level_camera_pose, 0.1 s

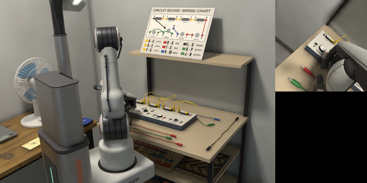R -117 736 1632, 2 100 -1, 53 0 85, 8, tips 25 45 155, 25 88 157, 9 62 105, -14 57 94, -31 56 85. Camera 1519, -2 34 94, 100 5 0
R471684658502600499553500585008t500500500i500500500m500500500r500500500l500500500

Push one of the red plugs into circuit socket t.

R470684658500600500552500585008t500499500i499499500m500499500
